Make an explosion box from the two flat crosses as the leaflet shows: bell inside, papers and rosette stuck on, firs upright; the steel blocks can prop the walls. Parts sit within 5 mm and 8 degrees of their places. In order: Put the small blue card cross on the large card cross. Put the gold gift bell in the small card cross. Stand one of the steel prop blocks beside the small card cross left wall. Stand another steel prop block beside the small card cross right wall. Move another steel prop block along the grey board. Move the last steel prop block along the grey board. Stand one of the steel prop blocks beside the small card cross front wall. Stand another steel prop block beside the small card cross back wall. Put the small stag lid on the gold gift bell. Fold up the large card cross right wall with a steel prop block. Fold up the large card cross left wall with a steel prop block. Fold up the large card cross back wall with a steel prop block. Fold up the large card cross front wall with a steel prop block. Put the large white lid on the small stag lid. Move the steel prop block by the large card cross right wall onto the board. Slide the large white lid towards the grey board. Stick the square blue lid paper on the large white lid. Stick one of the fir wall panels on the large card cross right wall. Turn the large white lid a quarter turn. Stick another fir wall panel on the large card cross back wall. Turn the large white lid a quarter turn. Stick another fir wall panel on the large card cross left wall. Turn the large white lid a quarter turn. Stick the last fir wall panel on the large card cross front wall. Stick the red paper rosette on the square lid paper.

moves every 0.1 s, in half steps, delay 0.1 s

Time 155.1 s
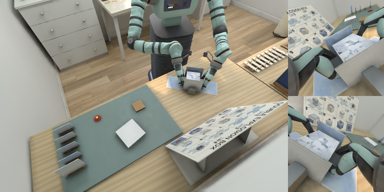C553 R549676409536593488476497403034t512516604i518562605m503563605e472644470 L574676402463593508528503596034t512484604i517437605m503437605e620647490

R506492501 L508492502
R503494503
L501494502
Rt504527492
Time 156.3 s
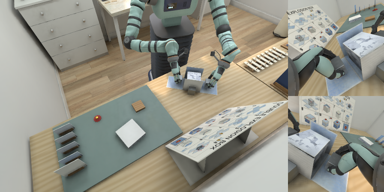C553 R541673411536593487474496403034t512516604i518562605m503563605e466644472 L585673399463593506525504597034t512484604i517437605m503436605e625646490

R427490524500512502500e443492526 L573490486500490500500
R427490524500512500500t505527492e446494529 L571490488500490500500
R437492522500510500500e455494526 L560490491500490500500
R451496517501508502500e469494519 L545494494499492498500
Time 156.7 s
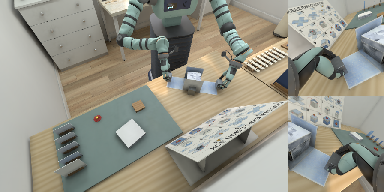C553 R525672416534593484466496406034t513516604i518562605m503563605e453643479 L601672396462593504518503598034t512484604i517437605m503436605e630642489

R473504510501506504500e488498509 L523504497499496496500
R491514504503502505500 L508514502499498494500
R500518502503500507500 L499516504497498493500
R506514501501500506500 L495512505497500493500
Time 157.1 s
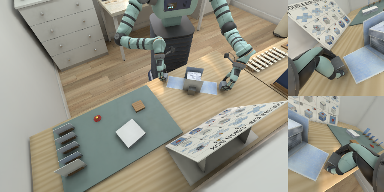C553 R520675417531594484464497407034t514515604i518562605m503562605e449643482 L605675395465594502515503599034t512484604i517437605m503436605e632642489

R510504500 L488504506
R515496499 L484498507
R510490500 L488492507
R504486501 L495488505
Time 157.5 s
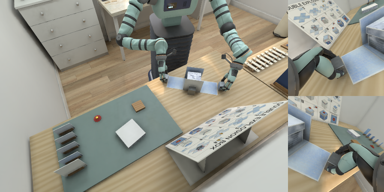C553 R522676417529595484464496407034t513516604i518562605m503562605e452644481 L603676395468595501515504599034t511483604i517437605m503436605e631643490

R495486503 L504488501
R488490506500500500500 L510490500
R490500506 L508498502
R497506503 L503504505
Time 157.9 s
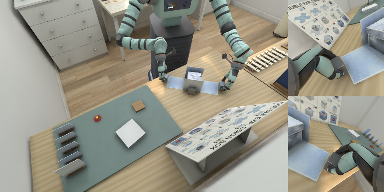C553 R521675417529595485464496407034t514515604i518562605m503562605e451643481 L604676395467595501515504599034t511483604i517437605m503436605e631643490

R508502502t502527492 L493502504
R515496499 L487498505
R511492498 L488494506
R504488501 L495490505t506475493m501510498
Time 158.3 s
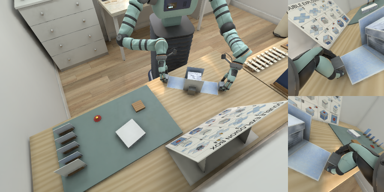C553 R522676416529595485464496407034t513516604i518562605m503562605e452644481 L603676395468595501515504599034t510483604i517437605m503436605e631643490

R502480500501500502500 L495482505500500498500
R504470501501500504500 L493472504499500496500
R512460503504500511500e525488471 L488460506496498489500
R516454500506500518500 L482454506498498483500
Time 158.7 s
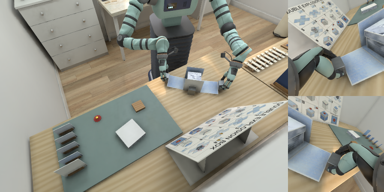C553 R523673416526596486464496407034t511516604i518562605m503563605e454644480 L602673395471596501515504599034t510484604i517437605m504436605e631643490

R517458498505500513500 L482458506499500487500
R515466499 L484464507499500494500t507474492
R508478500
L495488505
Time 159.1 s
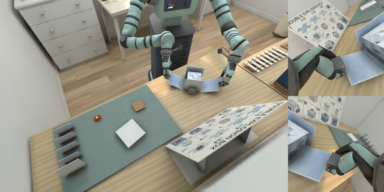C553 R526666415518598489464496407034t511516604i518562605m503563605e460642474 L599666396479598500515503599034t510484604i517437605m504436605e631641489

Rt507527492
Lt508474492
hold
hold
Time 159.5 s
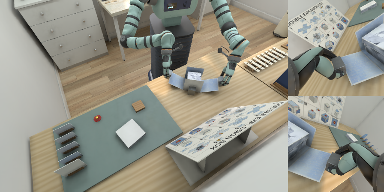C553 R526665415518598489464496407034t512516604i518562605m503563605e460642473 L599666396479598500515503599034t511484604i517437605m504436605e631641488

R503484503496498491500 L495484503500504510500
R506474501492494482500 L491474504501508521500
R510468500492492473500 L488468506504508528500
R515466497491492469500 L484466507507508530500
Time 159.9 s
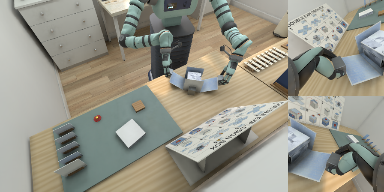C553 R527662415527595487467496406034t512516604i518562605m503563605e458641474 L598663396470595502518504598034t511484604i517437605m504436605e631641488

R521468497490490471500 L476466507505510530500
R528472494493490478500 L467470509504510526500
R539474491496494489500e519492482 L460472511501506513500
R543480491498498500500 L456480514500502500500
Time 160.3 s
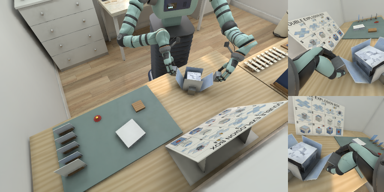C553 R533656413545588484473497404034t514515605i518562605m503562605e455641476 L592657398453588509525504597034t515484604i517437605m504437605e630639486

R534508494501500506500 L464508512499502494500e477512501
R525536498502500509500 L475536511497502493500
R521550499502500509500 L477552509497500493500
R519552498500500508500 L480552508498500491500t501473492m499508497
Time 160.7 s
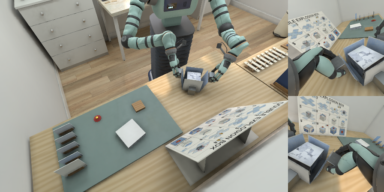C553 R540661411541590486474496404034t515515605i518562605m503562605e462641472 L584662400456590508526504597034t515484604i517437605m504438605e627642487

R516550500500500508500 L482550508498500491500
R515546499503500507500 L484544509497500493500
R513532499501500504500 L486532507497500495500
R512518501500500502500 L488518506
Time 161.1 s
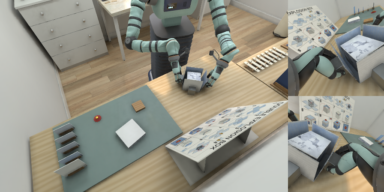C553 R544674410536592487474497403034t515515605i518562605m503562605e468645473 L581674401462592507526503597034t514484604i517437605m502437605e623646490

R510506502t502527492m500492498 L488506506499500498500
R508496502e508494492 L490498506
R506494501
hold
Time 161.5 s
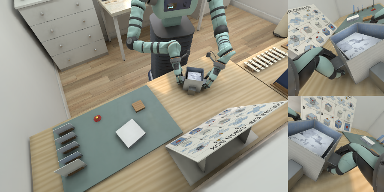C553 R546676410535593487474496403034t513516604i518562605m503562605e470645472 L579676401463593506526504597034t513484604i517437605m502437605e622647491

Lt502474492m501508497
L499494504
hold
hold
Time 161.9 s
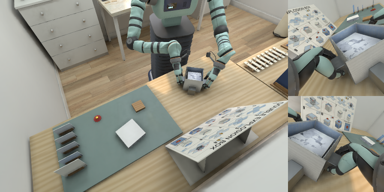C553 R546676409535593487474496403034t513516604i518562605m503563605e470645472 L578676401463593506526504596034t512484604i517437605m503437605e622647491

hold
R500498502 L501496502t503470490i500520494m501510497
R501502502t503520495i499487497m500493498 L501502502t502477494i500515496m501508498
R501502502t501507499i500496499m500498499 L499500504t501492499i500505499m500503499
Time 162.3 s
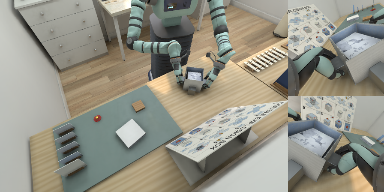C553 R546676409535593487474496403034t513516604i518562605m503563605e470645472 L579676401463593506526504596034t512484604i517437605m503437605e621647491

Rt500499500i500501500m500501500 L499498504t500501500i500499500m499500500
Rt500499500i500501500m500501500 Lt500502500i500499500m500499500
Rt501498500i500502500m500502500 Lt501502500i500498500m500498500
Rt501498500i500502500m500502500 Lt501502500i500498500m500498500
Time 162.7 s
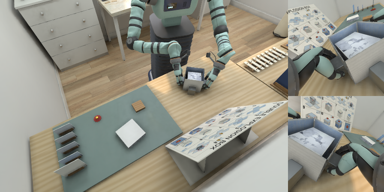C553 R546676409535593487474496403038t512513604i518564605m503564605e470645472 L579677401463593506526504596038t511486604i517435605m503435605e621648491

Rt501494500i500506500m500506500 Lt501507500i500495500m500494500
Rt500493500i500507500m500507500 Lt501508500i500493500m500492500
Rt500495500i500505500m500505500 Lt500506500i500495500m501495500
Rt500498500
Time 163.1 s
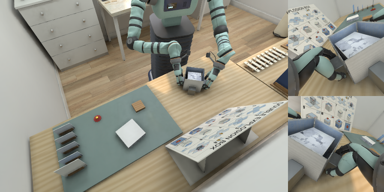C553 R546676409535593487474496403050t512508605i518570605m503570605e470645472 L578677401463593506526504596051t512492604i517429605m503428605e621648491

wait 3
Rt500501500 Lt500499500
Li501500500
hold
hold
R497488505 L504486501
R492480506 L508474502
R488470507500500502500 L514460501
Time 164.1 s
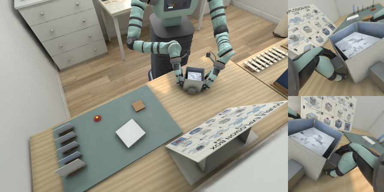C553 R546676410536593487474496403051t512508604i518571605m503571605e470645472 L579676401463593506526504597052t512493604i518428605m504428605e622647491

R486460509 L519446498
R482444508 L521426499
R479434503502500499500t500503500i500497500m501497500e483476486 L515414495502498500500t500496500i500503500m500503500
R483446477506506491500t500505500i500495500m501495500 L499414477507492504500t500494500i500505500m500505500
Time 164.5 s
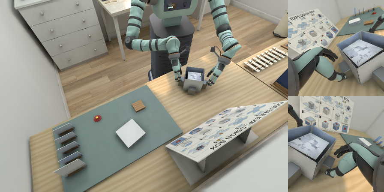C553 R543667411535593487474496404051t512508604i518571605m503571605e467644472 L583665401463593506526504597052t512493604i518428605m504428605e625644489

R485466451508512485500m500495500 L482428461512488509500i500505500
R489482450505510487500t500505500m500499500 L479458458512488509500t500499500i500501500m500500501
R494490466504506491500t501515498i499491499m500495499 L481484465511490507500t501492500i499506500m500503500
R497494487501504494500t500502500i500498500m500499500 L490494483t500499500i500502500m500502500
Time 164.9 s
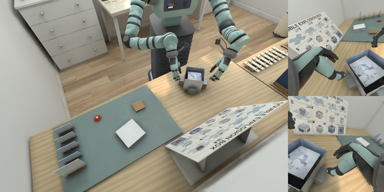C553 R540659403542590489469503405042t513512605i518566605m503567605e467639468 L580651393458590511519497598043t512488604i518433605m504432605e622633479

Rt500498500i500501500 Lt501494500i500505500m500503500
Lt500503500i500499500
R501496502
hold
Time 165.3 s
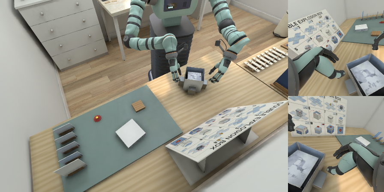C553 R539659401544589489467504406038t513515604i518565605m504565605e467639468 L579650391456589512517495598036t513484604i518437605m504434605e620631477

B501496501
B504490502
B506483504
B508476505
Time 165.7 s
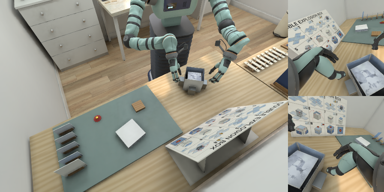C553 R539659400544589489467504406040t513514604i518566605m503565605e465639467 L578650390456589511516496599040t513487604i518435605m504434605e619631477

B511469506
B514462508
B516456509
B517451510
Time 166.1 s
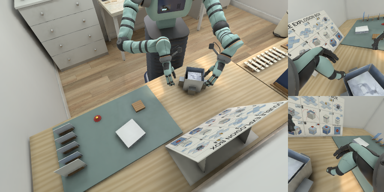C553 R529659394544589489469504405040t513514604i518566605m503565605e454639459 L568650384456589511514495599040t513487604i518435605m504434605e607631471

B519447511
R497496503500500500500 B521443512
B522439513
B523437513
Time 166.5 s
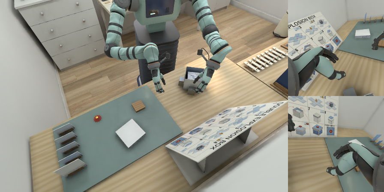C553 R512659381544589491472504404040t513514604i518566605m503565605e436639444 L552650373456589509511495599040t513487604i518435605m504434605e588631462

B524435514
B524434514
B524434514
B524435513
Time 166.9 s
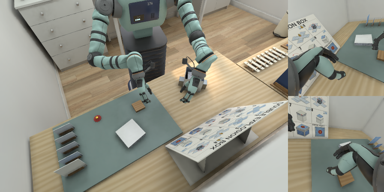C553 R493659365545589493476504403040t513514604i518566605m503565605e414639425 L533650359455589507507495600040t513487604i518435605m504434605e566631449

B523436513
B522438513
B521441513
B520445512
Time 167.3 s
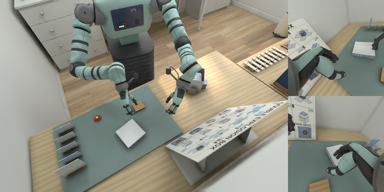C553 R474659349545589495480504402040t513514604i518566605m503565605e393639405 L514650344455589505503495600040t513487604i518435605m504434605e543631436

B518450510
B516455509
B514460508
B512466507
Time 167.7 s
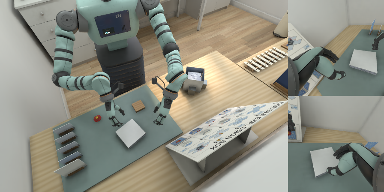C553 R459659335545589496484504401040t513514604i518566605m503565605e377639389 L500650332455589504499495600040t513487604i518435605m504434605e526631425

B510473506
B508480505
B505487503
B502494501
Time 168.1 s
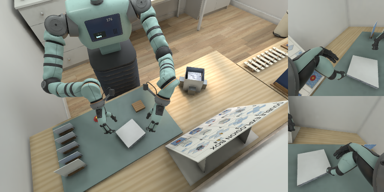C553 R451659327545589497485504401040t513514604i518566605m503565605e368639379 L492650325455589503498495600040t513487604i518435605m504434605e517631418

hold
hold
hold
hold
